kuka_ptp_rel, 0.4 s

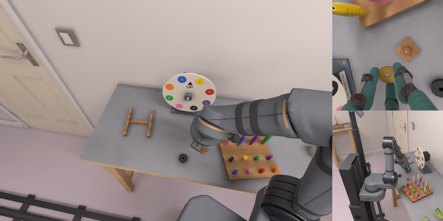R joints 4 -88 4 134 -46 43 -47, 346 269 81, 36 14 -92, -47 -82 -31, 27. Torso joints 721. Base. Camera 2 209 667, 51 33 -79, 55 -84 0

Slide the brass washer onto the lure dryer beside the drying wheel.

PTP_REL {A1 0.82, A2 -21.56, A3 7.30, A4 1.96, A5 -34.41, A6 17.92, A7 28.28}
GRIP(0.0)
SET_torso({t1 1.1})
